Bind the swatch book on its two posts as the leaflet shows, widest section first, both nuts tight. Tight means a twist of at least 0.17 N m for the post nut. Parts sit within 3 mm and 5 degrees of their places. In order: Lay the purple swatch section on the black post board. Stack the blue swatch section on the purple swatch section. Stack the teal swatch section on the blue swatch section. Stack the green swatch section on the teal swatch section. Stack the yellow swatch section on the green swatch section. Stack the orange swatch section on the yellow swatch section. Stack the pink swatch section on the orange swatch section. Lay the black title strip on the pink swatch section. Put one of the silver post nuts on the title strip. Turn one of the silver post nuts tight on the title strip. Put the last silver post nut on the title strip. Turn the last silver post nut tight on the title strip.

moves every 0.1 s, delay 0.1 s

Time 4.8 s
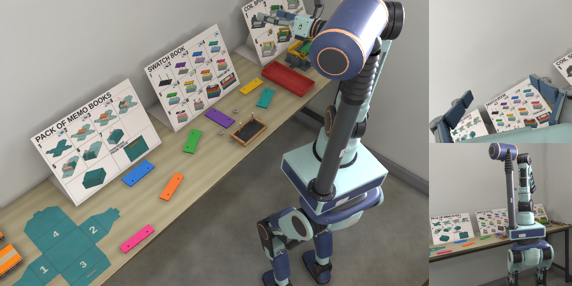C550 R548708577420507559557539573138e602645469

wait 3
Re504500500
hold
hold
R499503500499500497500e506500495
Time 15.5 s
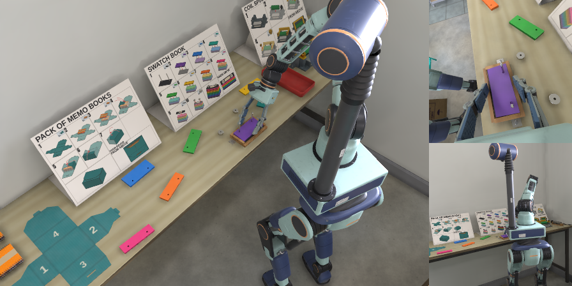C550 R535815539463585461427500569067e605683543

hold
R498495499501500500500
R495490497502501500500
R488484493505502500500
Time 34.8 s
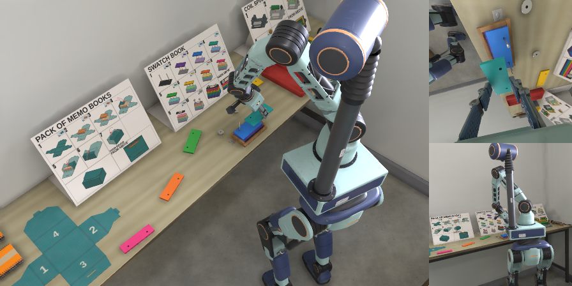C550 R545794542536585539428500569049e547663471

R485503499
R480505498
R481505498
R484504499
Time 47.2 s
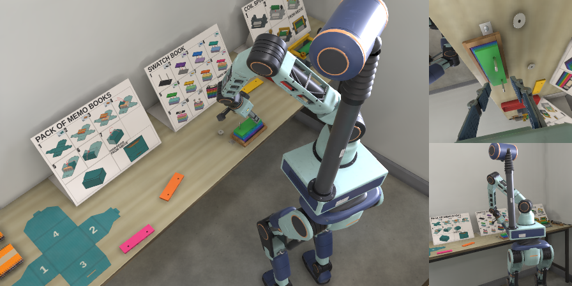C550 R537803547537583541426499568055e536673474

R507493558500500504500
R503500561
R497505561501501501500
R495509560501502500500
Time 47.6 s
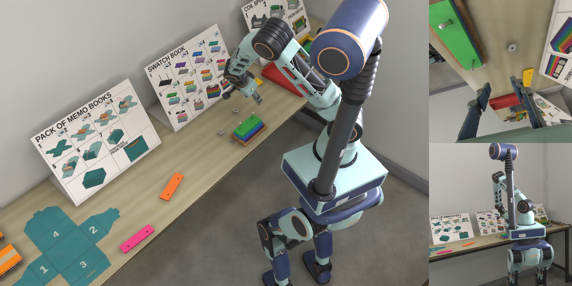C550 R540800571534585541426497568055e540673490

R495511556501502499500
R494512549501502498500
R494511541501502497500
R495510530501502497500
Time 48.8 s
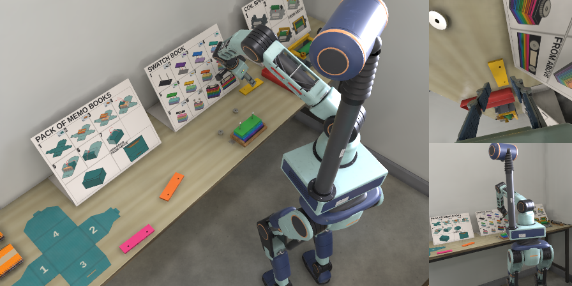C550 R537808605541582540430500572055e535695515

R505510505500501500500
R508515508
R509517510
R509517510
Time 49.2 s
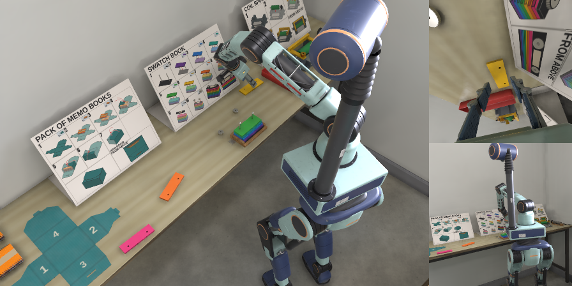C550 R539811607542582539431500572055e535698517

R507514508
R506512505
R503506503
R502503502
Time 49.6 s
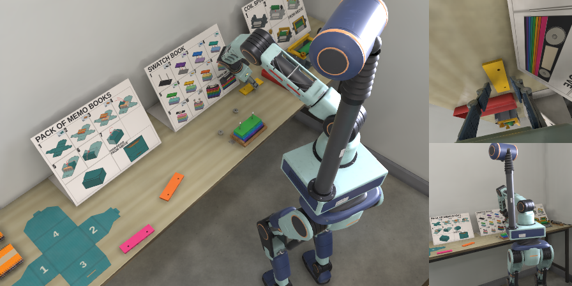C550 R542818611542582539431500572055e535702521

hold
hold
R500500499500500500475
hold
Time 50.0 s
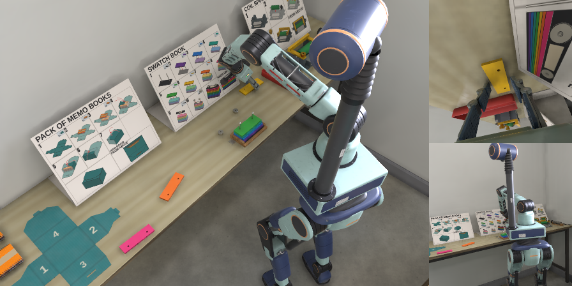C550 R542819611542582539431500572055e535703521

hold
hold
hold
hold
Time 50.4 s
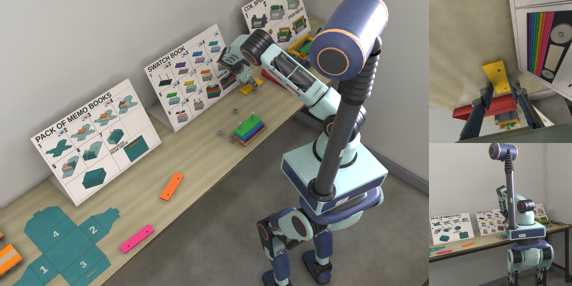C550 R542819611542582539431500572041e535703521

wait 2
R500496498
R500491494500500501500
R501483487
R501476480499499501500
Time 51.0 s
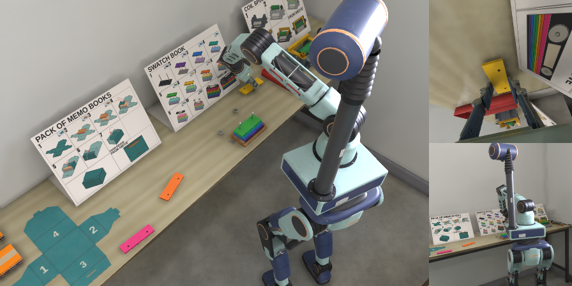C550 R543816609541582540431500572041e535701520

R501471470499499501500e508464479
R500468461498499502500
R500471453498499502500
R500476449498500501500
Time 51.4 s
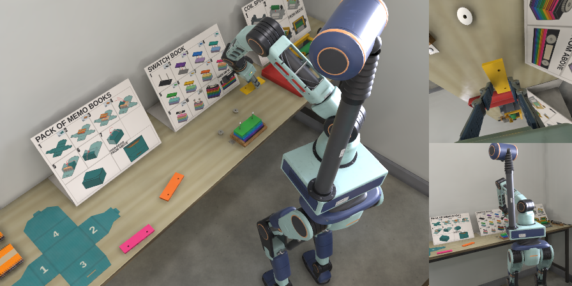C550 R543803595537584539429498571041e538685510

R500480447498500501500
R500483446498499500500
R501487444499499499500
R500490444500500498500
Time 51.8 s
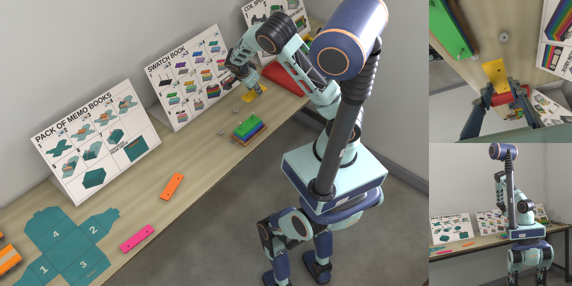C550 R543795572534586539428498569041e543671494

R500494448501500497500
R500497453501500497500
R501501462501500497500
R501503471501500497500
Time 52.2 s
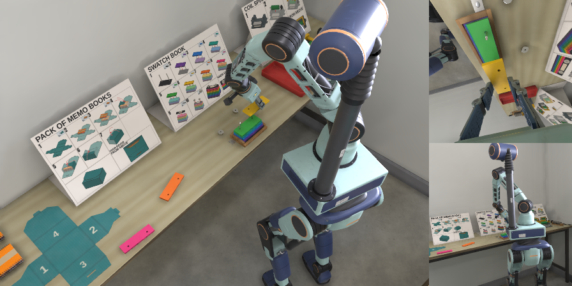C550 R543793551536584541427498569041e546665477

R500503481501500497500
R500503489
R500502495
hold
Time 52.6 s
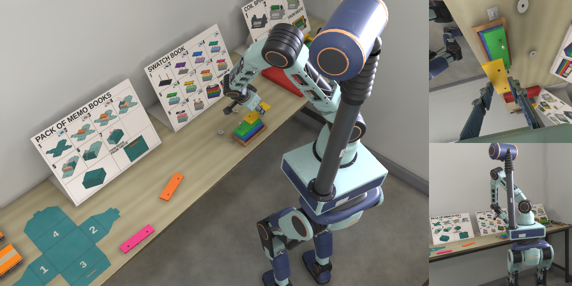C550 R543794543539582542427500569041e545665471

hold
R499500500
hold
hold
R497500499
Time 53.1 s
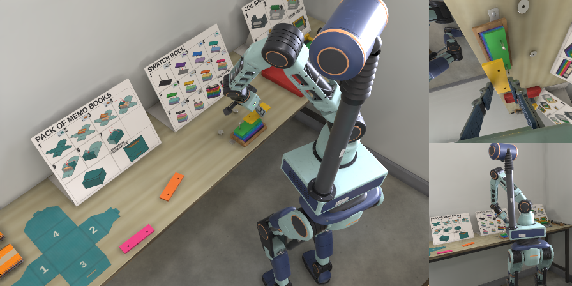C550 R543794543539582542427500569041e545665471

R493501498
R487503497
R482505496
R482505497
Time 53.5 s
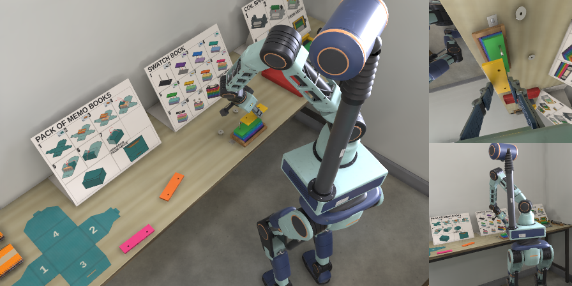C550 R539795542539582542427500569041e543666471

R486505497
R493504499
R497502500
R499503500
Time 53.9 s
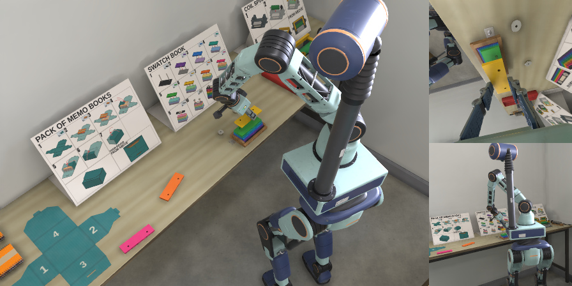C550 R534797541539582542427500569041e540669470

R500505500
R500505500
R500503500
hold
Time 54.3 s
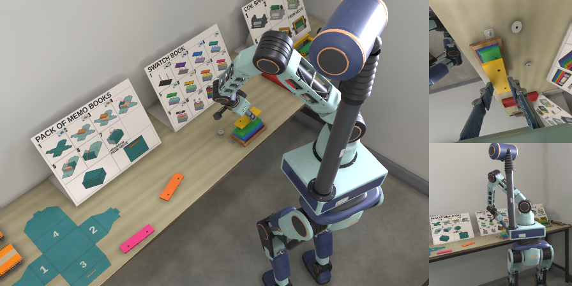C550 R533799541539582542427500569041e539671470

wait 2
R500502500
R500506500
R500512499
R500516499
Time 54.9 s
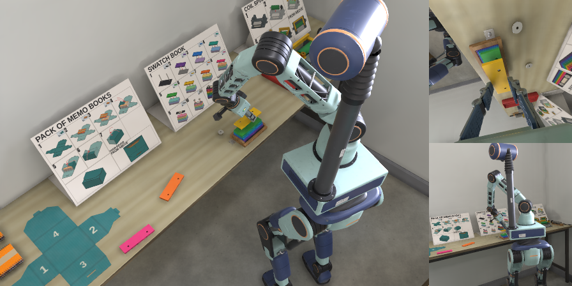C550 R533800541539582542427500569041e538671471

R500517500
R500514500
R500509500
R500504500500501500510
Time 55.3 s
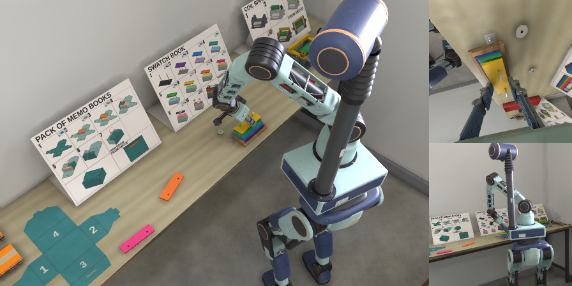C550 R533807541539582542427500569041e534676471

R500502500
hold
hold
hold
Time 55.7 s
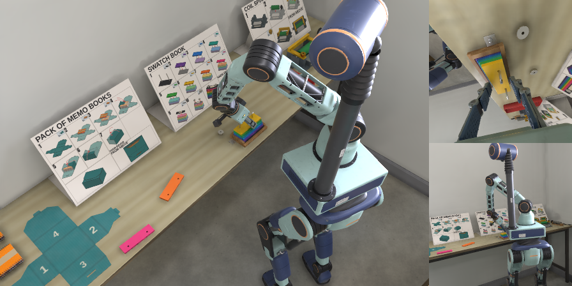C550 R533808541540582542428500569051e533677471

hold
R498495499498499502500
R495489496497498505500
R489483490495496510500
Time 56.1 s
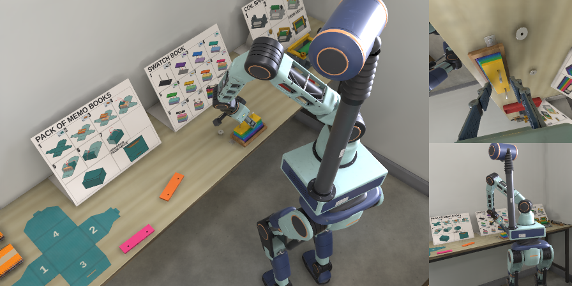C550 R533806541537583541427499569051e534676472

R481481482492495514500
R470484472488493518500
R462490464487492521500
R455495460486492521500
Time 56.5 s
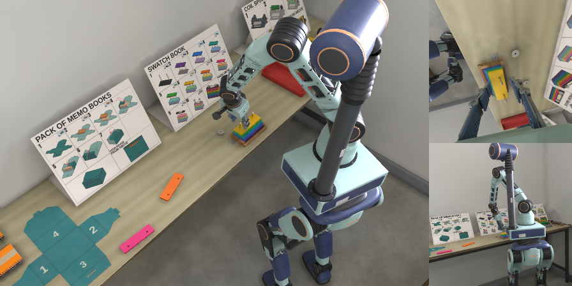C550 R523800531514594531422491562051e548663474

R454499459486492519500
R452501459485492517500
R452502458484493514500
R452503459483493511500e501509542
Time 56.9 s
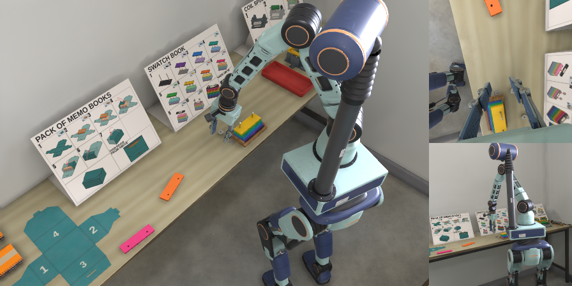C550 R503800513485598511419482556051e557658483

R451505458482492510500
R452505458480492508500
R453505458479492506500
R455506461478492504500
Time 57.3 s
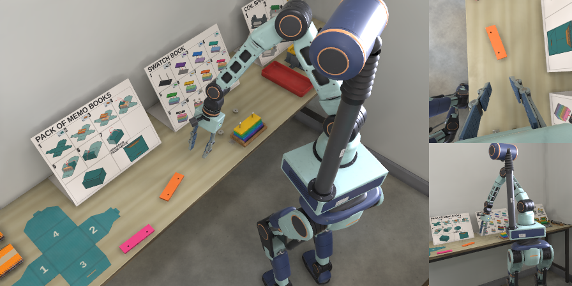C550 R483802495474595483415486551051e555664499

R460508465479493503500
R467509471482494502500
R475509478485495501500
R484507485489497501500
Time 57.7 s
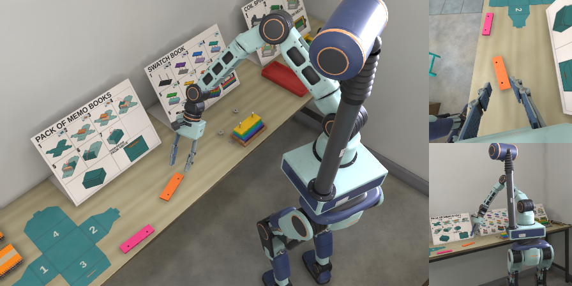C550 R467805481475586456410497544051e547679514

R490506492493499501500
R496503496
hold
hold
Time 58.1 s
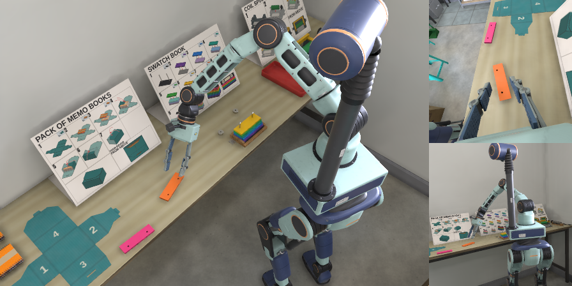C550 R463807478476582448410500543051e543688519

hold
R499502499
R499505497500499500500
R497511493
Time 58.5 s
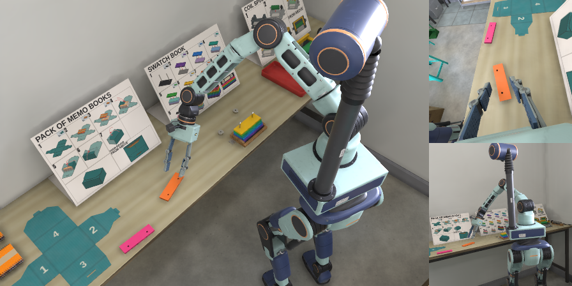C550 R463808478476582448410500543051e543688519

R495517490
R494521488
R495520489
R496517491
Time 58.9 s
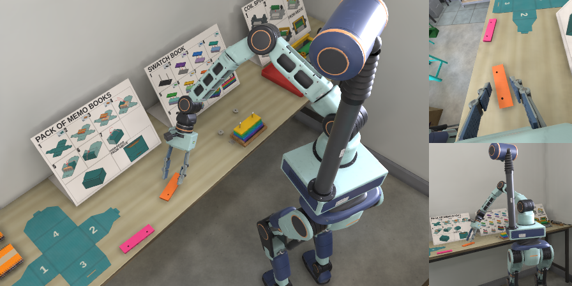C550 R461815473476582448409500542051e539693519

R497512493
R498507495
R499503498
hold
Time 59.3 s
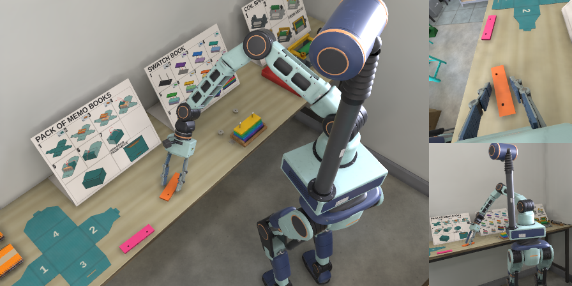C550 R460820471476582448409500542051e536697518

R500501500
R500500500499500500475
R500500500
hold
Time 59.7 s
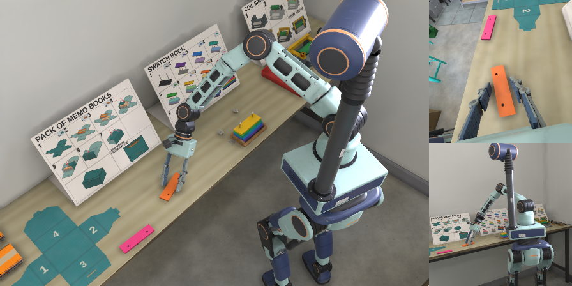C550 R460820471476582448409500542049e535698518

hold
hold
hold
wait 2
R500495500503498501500
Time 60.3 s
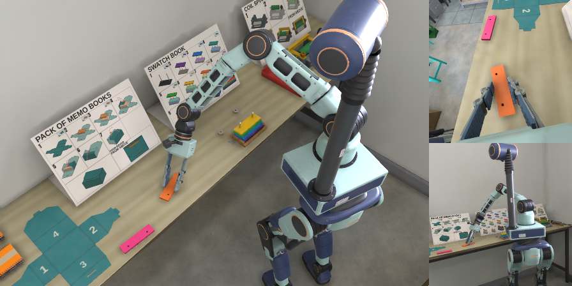C550 R460820471476582448409500542037e535698518

R501489501506496502500
R503480502510491503500
R505472503514486504500
R509465505518480505500
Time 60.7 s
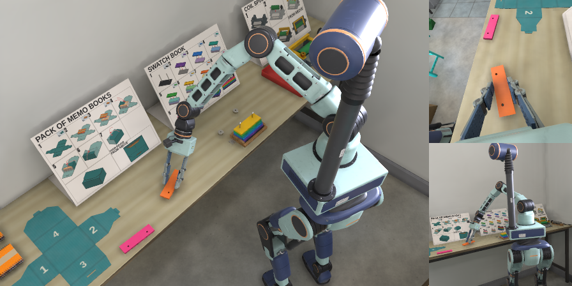C550 R460815471477585453407494535037e536691514

R513462508521475507500e517459469
R518466513521471507500
R522473516520469505500
R525483519519468504500
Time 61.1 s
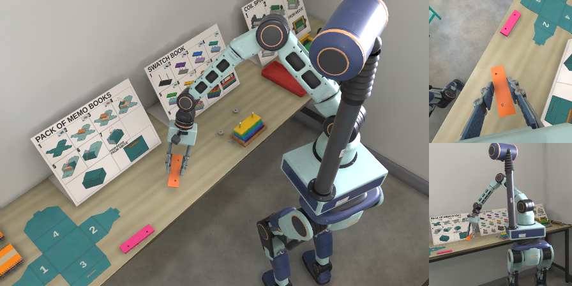C550 R466800475481594471402479497037e543674502

R528490521518468503500
R530495523516467501500
R532497525516466499500
R532498525515466498500
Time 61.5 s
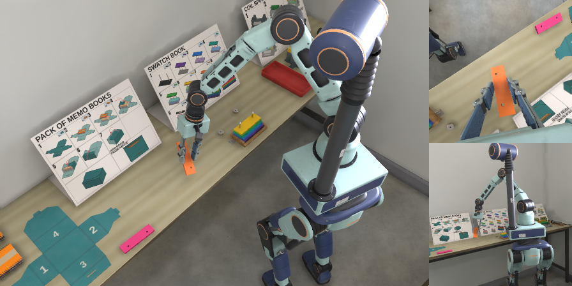C550 R477794484486598489418482446037e552665497

R532498523513466497500
R532499524512466494500
R532500524511466492500
R532500525510466490500
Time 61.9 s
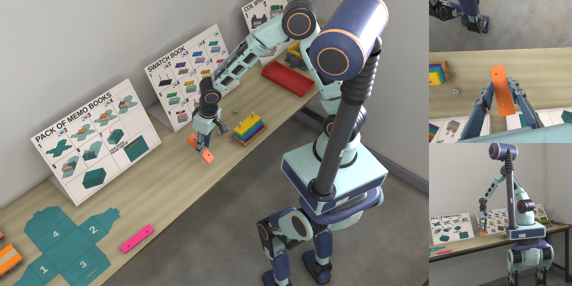C550 R493794496493600504462501408037e560660496

R532500524510467488500
R532500524509467486500
R531500523508468484500
R531500524507469480500
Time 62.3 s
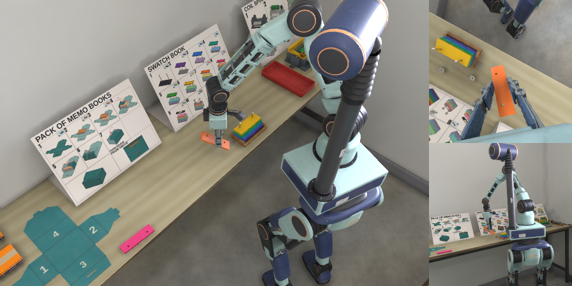C550 R505793505504599515506515401037e562659497

R530500523507471478500
R525501521506474478500
R521501519505477478500e482514509
R517502517504482480500
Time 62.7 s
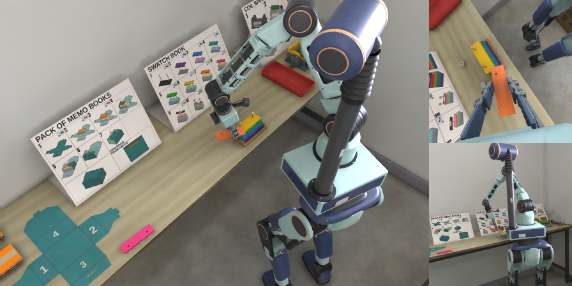C550 R518793515524592530552514416037e559662499

R513502513503487484500
R508501508502491489500
R504500505501495493500
hold
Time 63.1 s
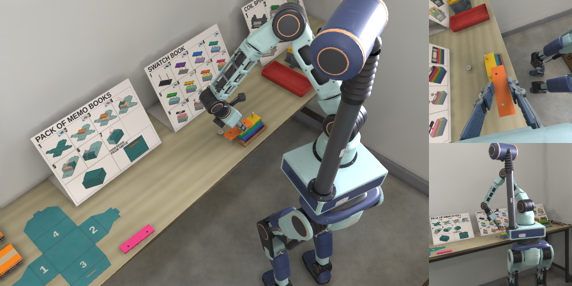C550 R524794521538583540571502430037e552667502

R501501501
hold
hold
R501500502
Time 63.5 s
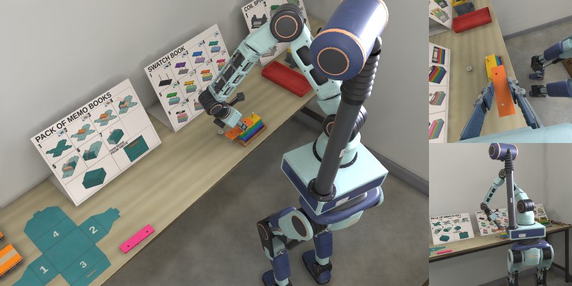C550 R524794522540582541572500431037e551668502

R503500505
R506502514
R510503522501500500500
R513504529
